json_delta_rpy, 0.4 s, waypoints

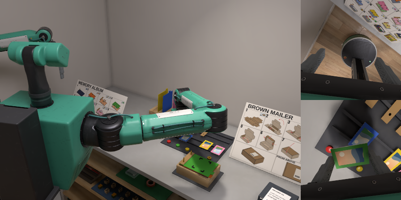R 566 -462 91, 1 0 -100, 38 -92 0, 75. L 454 211 394, 0 0 -100, 0 -100 0, 110. Base. Camera -703 -574 893, 87 20 -44, 22 -98 0

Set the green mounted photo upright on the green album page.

{"right": {"position": {"x": -76.0, "y": -39.3, "z": 28.3}, "rotation": {"roll": -0.2, "pitch": 0.3, "yaw": -35.4}, "grip": 0.60}, "left": {"position": {"x": -0.2, "y": 0.0, "z": 0.0}, "rotation": {"roll": 0.0, "pitch": -0.1, "yaw": 0.0}}, "base": {"forward": -0.1, "left": 0.4, "turn_left": 0.0}}
